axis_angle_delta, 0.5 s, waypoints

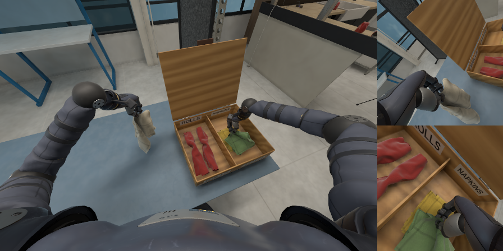R 538 -274 66, -42 -21 -88, 78 41 -47, 0, tips 15 43 122, 21 56 125, 4 56 124, -13 52 121, -28 54 109. L 485 227 293, 0 0 -100, -97 22 0, 0, tips 16 -45 122, 21 -58 125, 4 -54 124, -12 -51 122, -28 -54 109. Base. Head 0 54. Camera 123 0 716, 58 0 -81, 0 -100 0

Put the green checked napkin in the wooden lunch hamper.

right position: 2.8 1.4 -1.8; rotation: -0.61 0.79 -0.01 1.6; thumb: 0.1 1.0 -0.4; index: -0.1 -0.8 -0.3; middle: 0.0 -0.3 -0.1; ring: 0.0 0.0 0.0; little: 0.0 0.0 0.0
left position: 0.0 0.0 0.0; gripper: 0.0; thumb: 0.1 -0.8 -0.3; index: -0.1 0.8 -0.3; middle: 0.0 0.1 0.0; ring: 0.0 0.0 0.0
base: 0.0 0.0 0.0
head: -0.1 0.0
